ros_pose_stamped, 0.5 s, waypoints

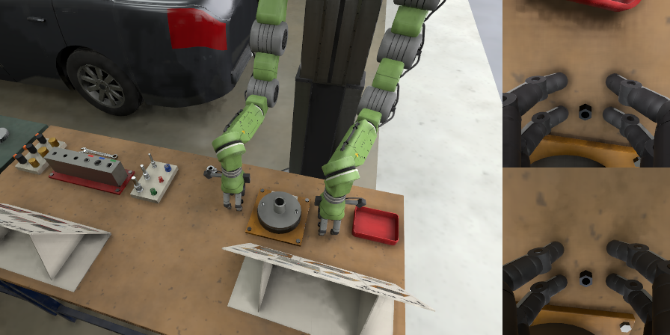R 511 -222 15, 0 0 -100, -99 -16 0, 39, tips 18 -28 147, 18 27 147, -18 28 146, -18 -28 146. L 527 82 15, 0 0 -100, 99 17 0, 35, tips 18 25 147, 18 -25 147, -18 -26 146, -18 25 146. Base. Camera 1067 32 885, -61 -21 -76, -28 96 -4
right_pose: {position: {x: 0.5112, y: -0.2217, z: 0.0150}, orientation: {x: 0.763, y: -0.646, z: 0.000, w: 0.002}}
right_gripper: {position: 0.0389}
right_thumb: {thumb_x: 0.0184, thumb_y: -0.0280, thumb_z: 0.1468}
right_index: {index_x: 0.0184, index_y: 0.0270, index_z: 0.1468}
right_middle: {middle_x: -0.0184, middle_y: 0.0276, middle_z: 0.1464}
right_ring: {ring_x: -0.0184, ring_y: -0.0280, ring_z: 0.1463}
left_pose: {position: {x: 0.5269, y: 0.0819, z: 0.0149}, orientation: {x: 0.646, y: 0.763, z: -0.001, w: 0.000}}
left_gripper: {position: 0.0348}
left_thumb: {thumb_x: 0.0184, thumb_y: 0.0255, thumb_z: 0.1469}
left_index: {index_x: 0.0184, index_y: -0.0254, index_z: 0.1466}
left_middle: {middle_x: -0.0184, middle_y: -0.0257, middle_z: 0.1464}
left_ring: {ring_x: -0.0184, ring_y: 0.0254, ring_z: 0.1465}
base: {forward: 0.0000, left: 0.0000, turn_left: 0.000}

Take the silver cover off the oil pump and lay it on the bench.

right_pose: {position: {x: 0.5107, y: -0.2223, z: 0.0411}, orientation: {x: 0.763, y: -0.646, z: 0.000, w: 0.002}}
right_gripper: {position: 0.0409}
right_thumb: {thumb_x: 0.0184, thumb_y: -0.0276, thumb_z: 0.1468}
right_index: {index_x: 0.0184, index_y: 0.0291, index_z: 0.1467}
right_middle: {middle_x: -0.0184, middle_y: 0.0277, middle_z: 0.1462}
right_ring: {ring_x: -0.0184, ring_y: -0.0289, ring_z: 0.1470}
left_pose: {position: {x: 0.5269, y: 0.0817, z: 0.0403}, orientation: {x: 0.647, y: 0.762, z: -0.002, w: -0.002}}
left_gripper: {position: 0.0360}
left_thumb: {thumb_x: 0.0184, thumb_y: 0.0254, thumb_z: 0.1468}
left_index: {index_x: 0.0184, index_y: -0.0262, index_z: 0.1466}
left_middle: {middle_x: -0.0184, middle_y: -0.0257, middle_z: 0.1461}
left_ring: {ring_x: -0.0184, ring_y: 0.0257, ring_z: 0.1463}
base: {forward: -0.0001, left: 0.0001, turn_left: 0.001}
